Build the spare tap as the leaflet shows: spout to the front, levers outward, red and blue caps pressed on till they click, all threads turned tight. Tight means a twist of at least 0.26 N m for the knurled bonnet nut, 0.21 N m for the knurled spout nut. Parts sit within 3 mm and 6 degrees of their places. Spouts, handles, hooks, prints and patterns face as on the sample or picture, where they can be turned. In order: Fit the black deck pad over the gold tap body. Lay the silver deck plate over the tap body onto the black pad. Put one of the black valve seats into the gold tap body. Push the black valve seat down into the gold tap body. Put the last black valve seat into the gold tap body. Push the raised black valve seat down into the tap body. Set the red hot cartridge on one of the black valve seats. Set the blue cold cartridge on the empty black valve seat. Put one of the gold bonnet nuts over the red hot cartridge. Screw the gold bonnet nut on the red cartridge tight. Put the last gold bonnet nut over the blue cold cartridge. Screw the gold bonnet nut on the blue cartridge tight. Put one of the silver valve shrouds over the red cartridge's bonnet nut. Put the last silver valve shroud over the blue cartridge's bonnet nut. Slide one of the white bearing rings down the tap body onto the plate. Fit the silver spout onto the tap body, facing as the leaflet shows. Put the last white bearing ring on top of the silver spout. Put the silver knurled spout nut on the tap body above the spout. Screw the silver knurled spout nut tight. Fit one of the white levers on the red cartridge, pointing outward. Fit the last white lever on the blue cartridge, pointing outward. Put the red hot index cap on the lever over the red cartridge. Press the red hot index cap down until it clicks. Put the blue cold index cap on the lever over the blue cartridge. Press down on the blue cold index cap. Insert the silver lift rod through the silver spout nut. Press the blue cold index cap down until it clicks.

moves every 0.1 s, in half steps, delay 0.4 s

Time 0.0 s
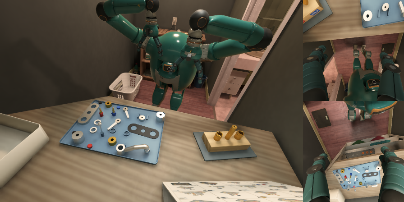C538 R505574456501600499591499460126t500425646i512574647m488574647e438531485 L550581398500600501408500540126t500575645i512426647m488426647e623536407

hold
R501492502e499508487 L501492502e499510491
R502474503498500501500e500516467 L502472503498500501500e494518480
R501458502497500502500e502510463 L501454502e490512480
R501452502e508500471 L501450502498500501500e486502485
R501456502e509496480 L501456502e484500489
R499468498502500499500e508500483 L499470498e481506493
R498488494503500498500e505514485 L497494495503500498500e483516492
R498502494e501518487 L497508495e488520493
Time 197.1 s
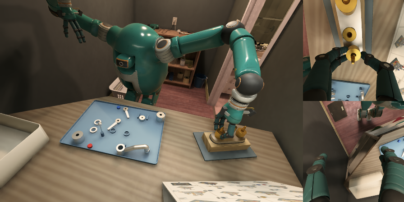C538 R395563460501600499583499444126t500425646i512574647m488574647e354535514 L584615342500600500484500401028t500524645i512479647m488480646e595533412

L499502498500410500500t500504500i500497500m500497500
L499500498498392501500t500502500
L500500500498390501500t500499500
L503500501500390500500t500499500
L503500501500388500500e497498499
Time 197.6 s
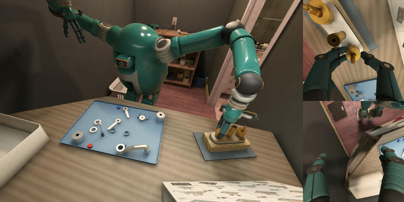C538 R395563460500600499583499444126t500425646i512574647m488574647e354535514 L584614342500600500454500411031t500525646i512477647m488478647e595534412

L500500500498388501500i500498500m500498500
L500500500498396501500t500496500i500506499m500505500
L501498502500426500500t500495500i500507499m500506500
L501500502500458500500t500499500
L501500502500480500500i500501500m500506500
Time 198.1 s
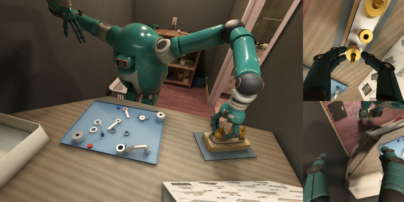C538 R395563460500600499583499444126t500425646i512574647m488574647e354535514 L584615341500600500552500415034t500527646i512475647m488476647e594532412

L500500500t500496499i500502499m500503499
L502500499500512500500t500491498i500505499m500505498
L502500499500536500500t500490497i500506498
L499500498500568500500m500506498e507508503
L499500498500596500500
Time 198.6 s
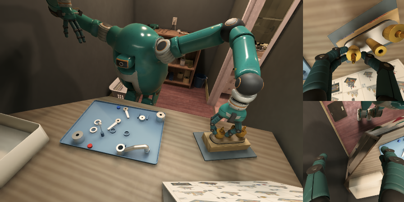C538 R395563460500600499583499444126t500425646i512574647m488574647e354535514 L584615342500600500591500458029t500526646i512479647m488480647e593531412

L497500499502608499500t500493498
L497500499502610499500t500492498i500507498m500507498
L497500499500612500500e507510503
L497500499500612500500i500508498m500508498
L497500499500612500500t500490497m500509497
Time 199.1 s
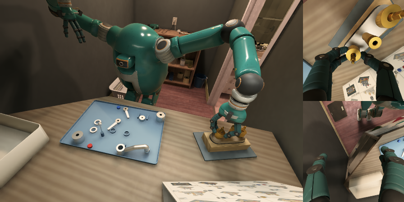C538 R395562460500600499583499444126t500425646i512574647m488574647e354535514 L584615342500600500562500422027t500524645i512479647m488480647e594532412

L497500499502604499500i500509497
L497500499500564500500
L497500499500524500500
hold
hold
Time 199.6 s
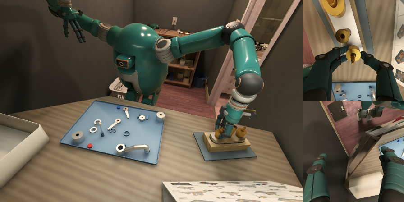C538 R395563460500600499583499444126t500425646i512574647m488574647e354535514 L584615342500600500464500407027t500523646i512479647m488480647e595534412

L497500499500494500500t500493498i500507498m500507498
L497500499500484500500t500498499i500502499m500502499
L497500499498448501500t500501500i500499500m500499500e501500502
L499500498498408501500t500502500i500498500m500498500
L499500498498390501500t500503500i500497500m500497500
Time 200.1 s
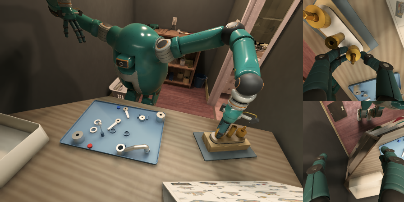C538 R395563460500600499583499444126t500425646i512574647m488574647e354535514 L584615342500600500438500421027t500523645i512479647m488480647e595534412

L500500500500388500500t500504500i500497500m500497500
L500500500498388501500e497496499
L502500499498388501500t500501500i500498500m500497500
L503500501498390501500t500499500i500499500m500498500
L501498502500396500500t500496500i500505500m500506500
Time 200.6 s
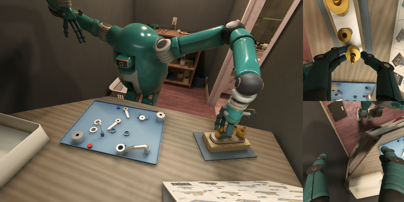C538 R395563460500600499583499444126t500425646i512574647m488574647e354535514 L584615341500600500492500400032t500525646i512476647m488477647e595533412

L499500503501426502500t500495500i500506500e500500500
L500500500500460500500t500495500i500506500
L500500500500480500500t500500499i500506500m500507500
Lt500497499i500503499m500503499
L500500500500512500500t500493498i500505498m500505498
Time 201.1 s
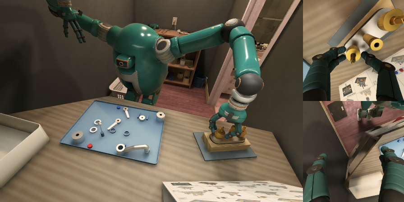C538 R395563460500600499583499444126t500425646i512574647m488574647e354535514 L584615342500600500581500442035t500527646i512475647m488475647e593531412

L502500499500536500500t500489497i500506497m500507497
L500500500500568500500t500488497i500507497m500508497
L500500500500596500500
L499500498502608499500t500490497i500508498
L499500498502610499500e507512500
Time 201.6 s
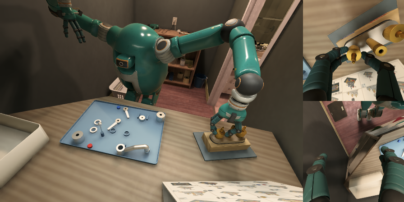C538 R395563460501600499583499444126t500425646i512574647m488574647e354535514 L584615342500600500590500456029t500525646i512479647m488480647e594531412

L497500499500612500500
L497500499500612500500
L497500499502612499500
L497500499502604499500t500493498i500507498m500507498
L497500499500560500500t500498499i500502499m500502499
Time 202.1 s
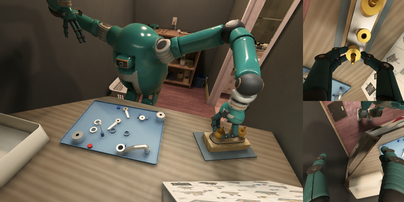C538 R395563460501600499583499444126t500425646i512574647m488574647e354535514 L584615342500600501526501403027t500524645i512479647m488480647e594533412

L499500498498508501500t500501500i500499500m500499500
L499500498498452501500t500503500i500498500m500498500e503504501
L499500498500410500500t500504500i500497500m500498500
L500500500500392500500m500498500
L500500500498390501500t500501500
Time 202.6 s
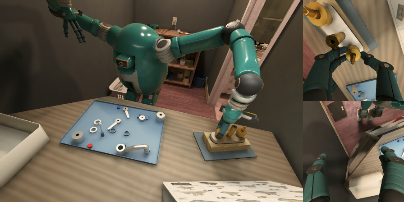C538 R395563460500600499583499444126t500425646i512574647m488574647e354535514 L584615342500600500441500419028t500524645i512478647m488479647e595534412

L501500502498390501500t500499500i500499500m500497500
L503500501500388500500t500499500e497498499
L503500501500388500500
L500500500498396501500t500497500i500505499m500506499
L500498500498426501500t500496500i500506499
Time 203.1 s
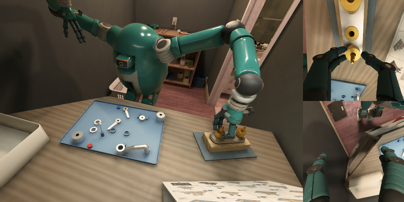C538 R395563459500600499583499444126t500425646i512574647m488574647e354535514 L584615341500600500513500401035t500528645i512475647m488476647e595533412

L500500500500460500500t500496500m500506499
L501500502500480500500t500501500i500505500m500505500
Li500499500m500505500
L500500500500512500500t500496499i500502499m500502499
L502500499500536500500t500490498i500504499m500503499
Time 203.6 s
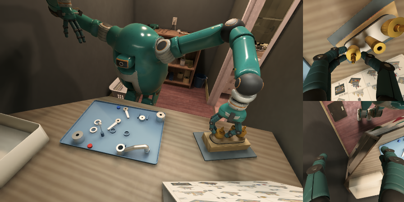C538 R395562459500600499583499444126t500425646i512574647m488574647e354535514 L584615341500600500587500451031t500525645i512477646m488478647e593531412

L502500499502568499500e507510500
L500500500502596499500t500493498i500505499m500504499
L497500499502608499500i500506498m500506498
L497502499502610499500
L497500499500612500500
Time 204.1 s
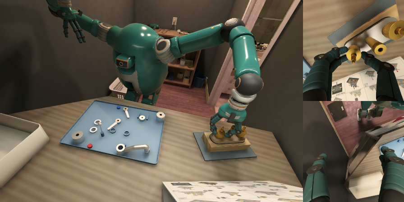C538 R395563460501600499583499444126t500425646i512574647m488574647e354535514 L584615342500600500585500448028t500525645i512479646m488480647e593531412

L499500498500612500500e507510503
L499500498500612500500
L497500499500602500500
L497500499500564500500t500493498i500507498
L499500498500524500500t500492498i500508498m500507498
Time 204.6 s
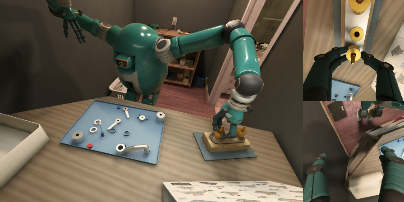C538 R395563460501600499583499444126t500425646i512574647m488574647e354535514 L584615342500600500505500400027t500524645i512479646m488480647e595533412

Lt500491498i500509498m500508498
hold
Lt500494498i500507498m500506498
L499500498500496500500t500498499i500502499m500502499
L499500498500484500500t500501500i500499500m500499500
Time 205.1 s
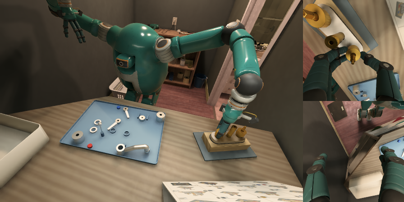C538 R395563460500600499583499444126t500425646i512574647m488574647e354535514 L584615342500600500439500421027t500523645i512478646m488480647e595534412

L499500498500448500500t500502500i500498500m500498500
L499500498500410500500t500503500i500497500m500498500e499500498
L500500500498392501500t500503500
L500500500498390501500t500501500m500499500
L503500501500390500500
L502500499500388500500m500498500
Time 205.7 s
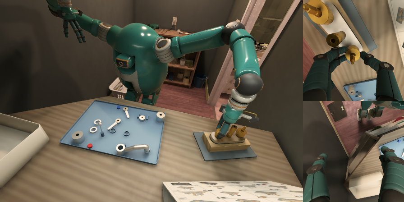C538 R395563460500600499583499444126t500425646i512574647m488574647e354535514 L584615341500600500454500411030t500524645i512476647m488477647e595533412

L501500502498388501500t500501500e498498501
L501500502498396501500t500496500i500504500m500505500
L501500502498426501500t500495500i500505500
L501500502500458500500t500501500i500505500m500506500
L500500500500480500500t500502500i500505500m500506500
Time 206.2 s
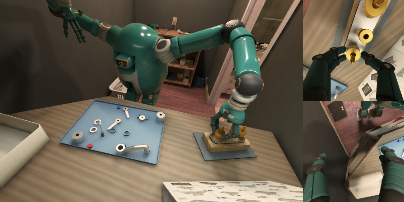C538 R395563460500600499583499444126t500425646i512574647m488574647e354535514 L584615341500600500552500415034t500526645i512474647m488476647e594532411

L500500500t500496499i500501499m500502499
L500500500500514500500t500491498i500504499m500504498
L502500499500536500500t500488497i500506498m500507497
L499500498500568500500t500489497i500507498m500508497
L499500498502596499500i500508497m500509497
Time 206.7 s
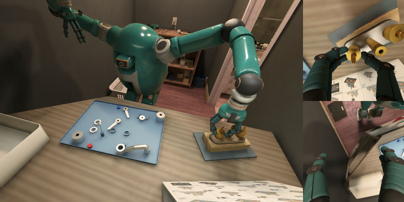C538 R395563460500600499583499444126t500425646i512574647m488574647e354535514 L584615342500600500591500459030t500526646i512479647m488480647e593531412

L497500499502608499500e507512500
L497500499502610499500i500508498
L497500499500612500500
L497500499500612500500
L497500499502610499500
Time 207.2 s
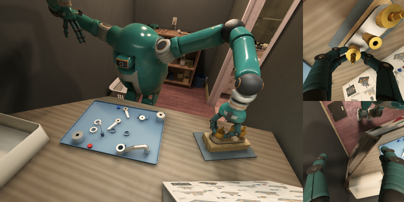C538 R395563460500600499583499444126t500425646i512574647m488574647e354535514 L584615341500600500562500422027t500523645i512479646m488480647e594532412

L497500499502602499500t500493498i500506498m500506498e504510500
L497500499500562500500t500498499i500502499m500502499
L497500499500510500500t500501500i500499500m500499500
L499500498500452500500t500503500i500498500m500498500
L499500498498410501500t500504500i500497500m500498500
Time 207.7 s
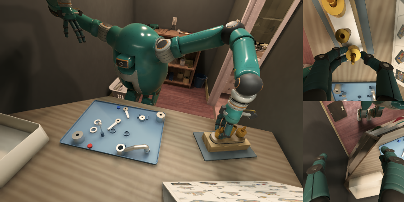C538 R395563460500600499583499444126t500425646i512574647m488574647e354535514 L584615342500600500465500406027t500523645i512479647m488480647e595533412

L500500500498392501500m500498500
L500500500500390500500t500501500e499498498
L502500499500390500500m500498500
L502500499498388501500
L503500501498388501500
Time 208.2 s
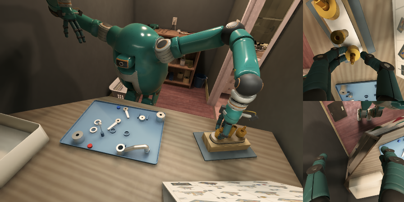C538 R395563459500600499583499444126t500425646i512574647m488574647e354535514 L584615341500600500472500404033t500526645i512476647m488477647e595533412

L501500502498396501500t500496500i500504500m500505500
L501500502500426500500t500495500i500505500e500500500
L500500500500458500500t500495500i500505500m500506500
L500500500500480500500t500501500i500505500m500506500
Lt500499500i500501500m500501500
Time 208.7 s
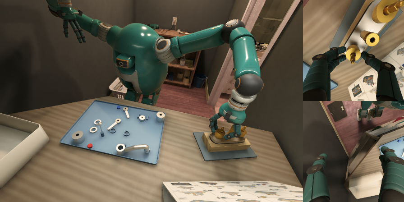C538 R395563459500600499583499444126t500425646i512574647m488574647e354535514 L584615341500600500569500427035t500527645i512475647m488475647e594532412

L500500500500514500500t500495499i500504499m500503499
L500500500500536500500t500489497i500506498m500505498
L500500500500568500500t500488496i500508497m500507497
L500500500500596500500
L499500498502608499500t500489497i500508498m500508498
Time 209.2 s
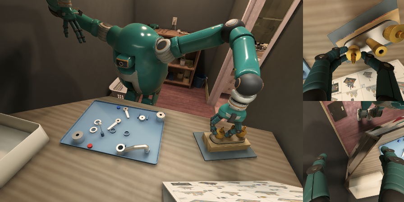C538 R395563460500600499583499444126t500425646i512574647m488574647e354535514 L584615341500600500591500459029t500526646i512479647m488480647e594531412

L499500498502610499500m500508498e506512501
L499500498502610499500
L497500499500612500500
L497500499500612500500i500510497
L497500499500604500500
